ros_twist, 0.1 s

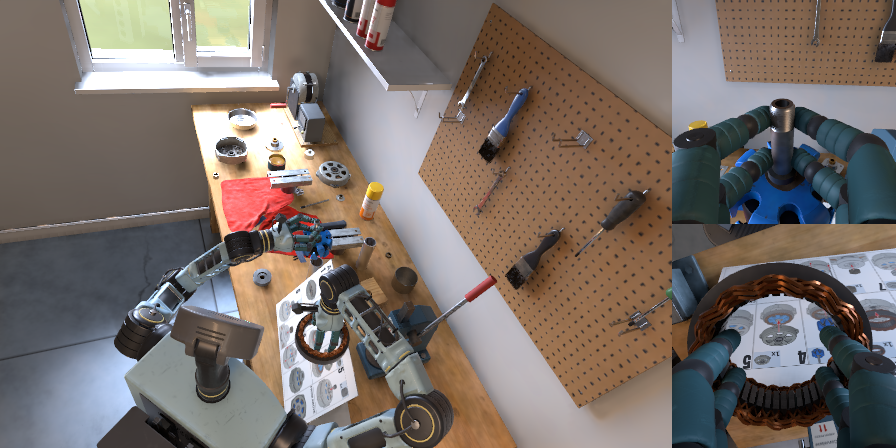R 330 -112 327, 0 -1 -100, 82 58 -1, 60, tips 17 -41 138, 19 35 138, -19 34 139, -19 -40 138. L 545 62 406, 82 -57 0, -57 -82 0, 8, tips 18 11 130, 19 -13 131, -19 -14 131, -19 12 130. Base. Camera -185 -246 1281, 65 23 -72, 50 -84 19

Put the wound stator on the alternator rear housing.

right_twist: {linear: {x: -0.020, y: 0.082, z: -0.083}, angular: {x: 0.00, y: 0.00, z: 0.00}}
right_gripper: {position: 0.112}
right_thumb: {thumb_x: 0.000, thumb_y: 0.000, thumb_z: 0.000}
right_index: {index_x: 0.000, index_y: 0.000, index_z: 0.000}
right_middle: {middle_x: 0.000, middle_y: 0.000, middle_z: 0.000}
right_ring: {ring_x: 0.000, ring_y: 0.000, ring_z: 0.000}
left_twist: {linear: {x: 0.000, y: 0.000, z: 0.000}, angular: {x: 0.00, y: 0.00, z: 0.00}}
left_gripper: {position: 0.000}
left_thumb: {thumb_x: 0.000, thumb_y: 0.000, thumb_z: 0.000}
left_index: {index_x: 0.000, index_y: 0.000, index_z: 0.000}
left_middle: {middle_x: 0.000, middle_y: 0.000, middle_z: 0.000}
left_ring: {ring_x: 0.000, ring_y: 0.000, ring_z: 0.000}
cmd_vel: {linear: {x: 0.000, y: 0.000}, angular: {z: 0.00}}
